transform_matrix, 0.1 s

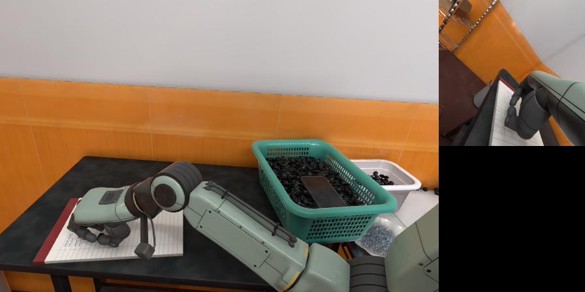R 295 617 23, 25 27 -93, 3 96 29, 0, tips 22 44 129, 25 65 131, 8 53 80, -13 50 71. Camera -137 355 470, 90 3 -43, 5 -100 5
matrix: -0.967 0.034 0.253 0.295 0.105 0.956 0.273 0.617 -0.233 0.290 -0.928 0.023; gripper: 0.000; thumb: 0.022 0.044 0.129; index: 0.025 0.065 0.131; middle: 0.008 0.053 0.080; ring: -0.013 0.050 0.071

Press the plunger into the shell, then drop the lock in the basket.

matrix: -0.971 0.021 0.239 0.292 0.097 0.945 0.312 0.616 -0.219 0.326 -0.920 0.018; thumb: 0.023 0.048 0.127; index: 0.026 0.061 0.128; ring: -0.013 0.051 0.070
